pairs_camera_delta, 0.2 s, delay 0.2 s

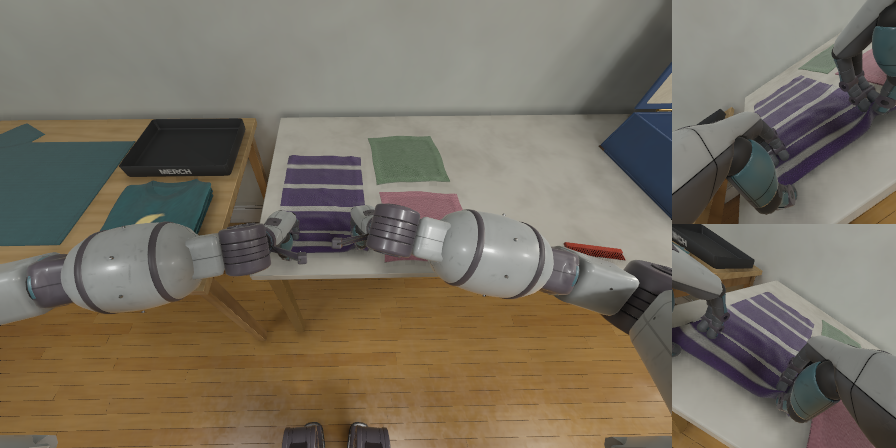R 63 51 687, -4 60 80, -7 -80 59, 0, tips 22 51 151, 30 72 154, 6 71 153. L -127 59 697, 4 51 86, -6 86 -51, 42, tips 21 -27 153, 30 -89 155, 6 -89 155. Base. Head 0 54. Camera 624, 0 -58 -81

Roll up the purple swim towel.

R: position x=+0 y=+0 z=+0 thumb thumb_x=+1 thumb_y=+11 thumb_z=-4 index index_x=+0 index_y=-9 index_z=-3 middle middle_x=+0 middle_y=-3 middle_z=-1 | L: position x=+0 y=+1 z=+3 rotation rx=-0.2 ry=-0.1 rz=+0.0 grip=-24 thumb thumb_x=+2 thumb_y=-18 thumb_z=-3 index index_x=+0 index_y=+12 index_z=-2 middle middle_x=+0 middle_y=+5 middle_z=-1 | base forward=+0 left=+0 turn_left=+0.0 | head pan=+0.0 tilt=+0.1
